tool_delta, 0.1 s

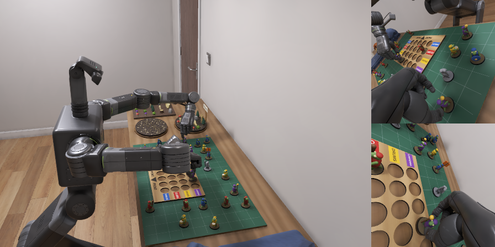R 22 822 1249, 18 98 -11, 54 0 84, 6, tips 16 30 124, 16 60 125, 6 44 70, -10 41 61, -22 40 56. L -14 802 1622, 0 100 0, 31 0 95, 22, tips 15 -21 124, 15 -73 126, 6 -44 74, -10 -40 66, -22 -39 60. Base. Camera 875, 0 41 91, 100 1 0

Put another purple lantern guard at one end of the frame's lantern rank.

R502500505499501500494t500503499i500498499m500500500r500500500l500500500 L500500522500500500493t500496500i500506500m500500500r500500500l500500500 B500500500
